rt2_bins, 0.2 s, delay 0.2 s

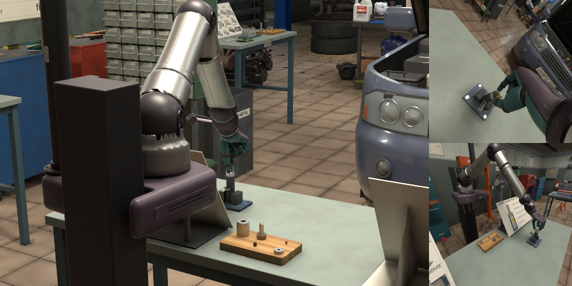R 652 267 965, 3 -2 -100, 91 41 2, 9, tips 15 29 125, 16 62 126, 7 44 68, -10 42 61, -22 40 55. Base. Camera -969 -989 1619, 75 61 -27, 63 -78 -2

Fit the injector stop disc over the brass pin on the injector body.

0 128 128 128 128 128 128 203 128 128 128 128 128 128 128 128 131 128 129 129 128 128 129 128 128 128
